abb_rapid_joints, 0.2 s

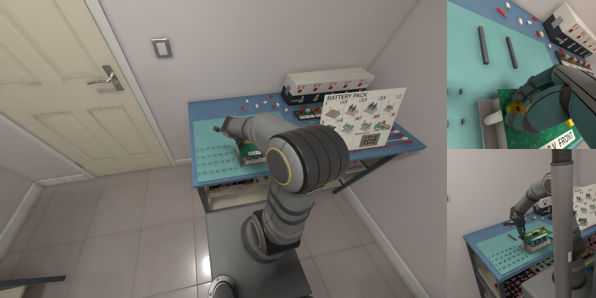R joints -2 5 7 125 -52 40 95, 453 -15 103, 1 1 -100, 68 -73 0, 16, tips 13 26 104, 18 54 105, 3 55 105. Torso joints 487. Base. Camera 13 146 651, 60 -11 -79, -18 -98 0
MoveAbsJ [-2.4,4.7,7.2,125.4,-51.9,39.6,95.1], vmax, fine, tool0;
g_MoveTo 16.2;
Set_thumb [12.5,25.7,104.4];
Set_index [18.3,53.8,105.0];
Set_middle [3.2,55.1,105.4];
Set_torso [487.0];
Set_base [0.0,0.0,0.0];

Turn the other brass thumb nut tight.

MoveAbsJ [-6.2,14.4,7.5,113.7,-45.8,61.2,116.5], vmax, fine, tool0;
g_MoveTo 1.4;
Set_thumb [15.6,41.9,99.3];
Set_index [17.1,42.5,101.2];
Set_middle [3.7,46.6,102.4];
Set_base [0.1,0.0,0.0];
